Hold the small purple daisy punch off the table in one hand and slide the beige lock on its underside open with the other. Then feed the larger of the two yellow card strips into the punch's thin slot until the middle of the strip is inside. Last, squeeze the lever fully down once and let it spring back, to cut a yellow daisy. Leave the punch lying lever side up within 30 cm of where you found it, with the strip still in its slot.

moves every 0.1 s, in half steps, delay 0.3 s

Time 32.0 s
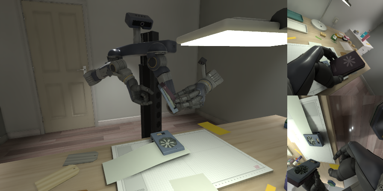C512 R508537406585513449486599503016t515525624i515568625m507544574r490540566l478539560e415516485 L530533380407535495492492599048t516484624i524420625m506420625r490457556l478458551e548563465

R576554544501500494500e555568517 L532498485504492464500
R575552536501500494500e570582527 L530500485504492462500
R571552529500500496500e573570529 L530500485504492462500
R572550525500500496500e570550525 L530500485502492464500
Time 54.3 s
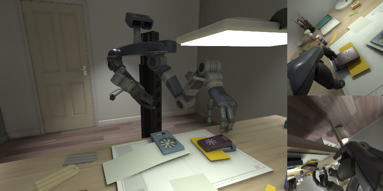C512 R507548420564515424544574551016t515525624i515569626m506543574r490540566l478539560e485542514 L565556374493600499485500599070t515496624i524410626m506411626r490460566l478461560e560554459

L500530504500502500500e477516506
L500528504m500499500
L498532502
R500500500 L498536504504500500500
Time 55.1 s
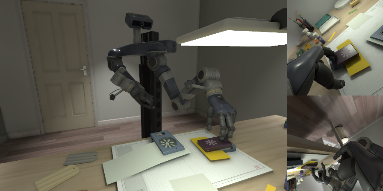C512 R507548421564515424544574551016t515525624i515569626m506543574r490540566l478539560e485542514 L566563373495600495486505599070t515496624i524410626m507412622r490460566l478461560e553559463

L498558504m499497506
L498560504
Lm499496507
Lm499495507
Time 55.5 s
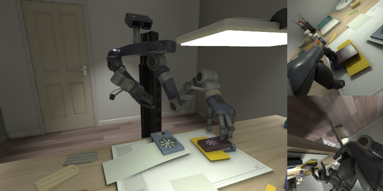C512 R507548421564514424544574551016t515525624i515569626m506543574r490540566l478539560e485542514 L566564373496600491486508599070t515496624i524411626m507412622r490460566l478461560e552560464

hold
Lm499495507
hold
L498562504m499496507
Lm499496507
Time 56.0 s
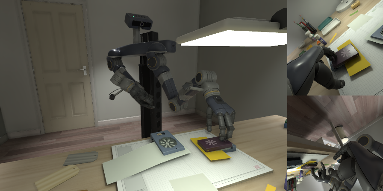C512 R507547421564514424544574551016t515525624i515569626m506543574r490540566l478539560e485542514 L566564373497599489487510599069t515496624i524411626m507412623r490460566l478461560e552561464

L498564504
L500566504m499497507
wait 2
L498556504
Lm498498505
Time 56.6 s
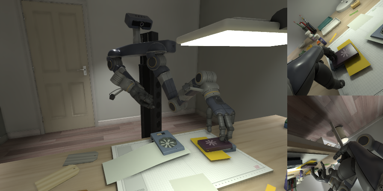C512 R507547421564514424544574551016t515525624i515569626m506543574r490540566l478539560e485542514 L566565374497599490487509599070t515496624i524411626m506411625r490460566l478461560e551561465

Rt500496500i500504499
Rt500488500i500512499 L498552504m498498505
Rt500480500i500520500 L498546504m499497505
Rt500475500i500525500 L498534504
Rt500476500i500523500 L500522502
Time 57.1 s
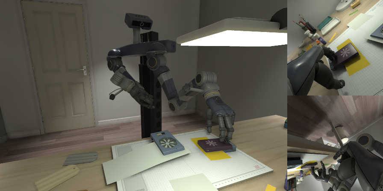C512 R507547421564514424544574551019t515523624i515570625m506543574r490540566l478539560e485542514 L566565373497599490487510599070t515496624i524411626m506411625r490460566l478461560e551561465

Rt500481499i500517498 L500508502m499498503
L498492504
Ri500504499 L497478508508500503500m500498500
L495468514500500500500t500506500i500494500m500491499
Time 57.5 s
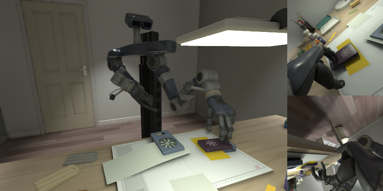C512 R507548421564515424544574551062t515494625i515599625m506543574r490540566l478539560e485542514 L566564374496600494487506599070t515496624i524411626m506411628r490460566l478461560e552560463

L492464523492500499500t500514499i500486499m500481497
L489456531484500496500t500515499i500485499m500484497
L486450543477500492500t500511499m501492498e467524527
L483452549471500489500i500496499e449532533
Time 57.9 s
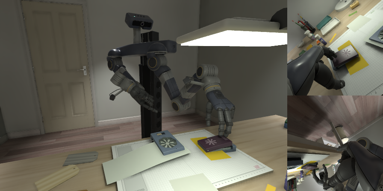C512 R507548420564515424544574551072t515488623i515606624m506543574r490540566l478539560e485542514 L565557376495600493487507599083t515501624i524404626m506401628r490460566l478461560e554559462

L484458545473500489500e447528533
L488466537477500492500m500501499e457522530
L491476527482500494500e468516523
L494486518488500497500e479510514
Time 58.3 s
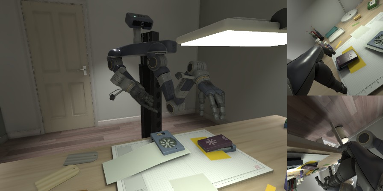C512 R507548420564515424544574551072t515488623i515606624m506543574r490540566l478539560e485542514 L562548383502597475488525596096t515512623i524394624m506393626r490460566l478461560e547564467

L497492508e489504505
L500498504
hold
hold
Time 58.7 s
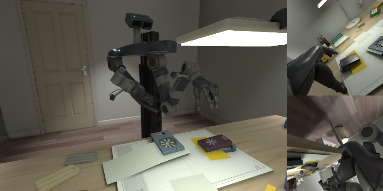C512 R507548420564515424544574551072t515488623i515606624m506543574r490540566l478539560e485542514 L560543388506593464489537592096t515512623i524394624m506394625r490460566l478461560e540567472

hold
L500498502
hold
hold
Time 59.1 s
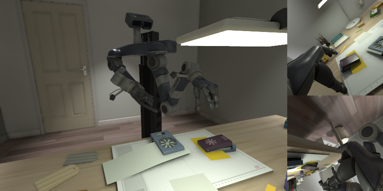C512 R507548420564515424544574551072t515488623i515606624m506543574r490540566l478539560e485542514 L560543388506593464489536592096t515512623i524394624m506394625r490460566l478461560e539567472

hold
hold
hold
hold
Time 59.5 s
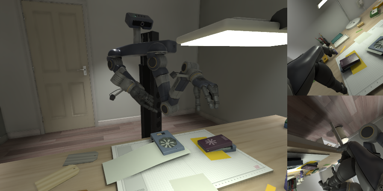C512 R507548420564515424544574551072t515488623i515606624m506543574r490540566l478539560e485542514 L560543388506593464489536592096t515512623i524394624m506394625r490460566l478461560e539567472

hold
hold
hold
hold
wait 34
done
